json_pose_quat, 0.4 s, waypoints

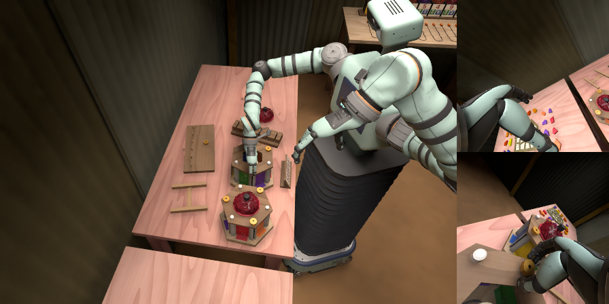R 438 -18 1021, 0 -2 -100, 29 96 -2, 35, tips 13 15 105, 21 63 105, 5 63 105. L 421 343 1529, 0 0 -100, -100 0 0, 81, tips 13 10 103, 18 -89 104, 3 -90 105. Base. Camera 685 683 1987, -13 -64 -76, -97 24 -3
{"right": {"position": [0.438, -0.018, 1.021], "rotation": [0.001, 0.149, 0.989, -0.009], "gripper": 0.035, "thumb": [0.013, 0.015, 0.105], "index": [0.021, 0.063, 0.105], "middle": [0.005, 0.063, 0.105]}, "left": {"position": [0.421, 0.343, 1.529], "rotation": [0.001, -0.707, 0.707, -0.001], "gripper": 0.081, "thumb": [0.013, 0.010, 0.103], "index": [0.018, -0.089, 0.104], "middle": [0.003, -0.090, 0.105]}, "base": [0.000, 0.000, 0.000]}

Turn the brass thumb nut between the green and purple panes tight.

{"right": {"position": [0.439, -0.017, 1.022], "rotation": [-0.001, -0.268, 0.964, -0.001], "thumb": [0.013, 0.016, 0.105]}, "left": {"rotation": [0.000, -0.707, 0.707, -0.001]}}
